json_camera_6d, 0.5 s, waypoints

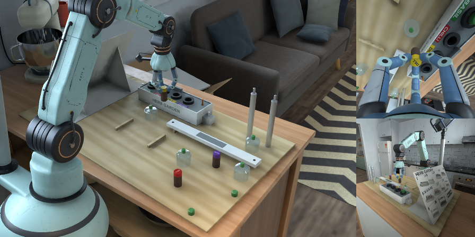R -55 -119 1550, 1 82 57, 65 -44 62, 21, tips 0 -18 146, 16 9 146, -16 9 146. Base. Camera 889, 0 -84 -54
{"arm": {"position": [-0.055, -0.119, 1.550], "rotation": [-0.759, -0.365, 0.539, 0.651, -0.435, 0.622], "gripper": 0.021, "thumb": [0.000, -0.018, 0.146], "index": [0.016, 0.009, 0.146], "middle": [-0.016, 0.009, 0.146]}, "base": [0.000, 0.000, 0.000]}

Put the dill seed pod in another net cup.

{"arm": {"position": [-0.013, -0.153, 1.608], "rotation": [-0.759, -0.365, 0.539, 0.651, -0.437, 0.621], "gripper": 0.006, "thumb": [0.000, -0.010, 0.143], "index": [0.006, 0.002, 0.141], "middle": [-0.006, 0.004, 0.141]}, "base": [0.000, 0.000, 0.000]}
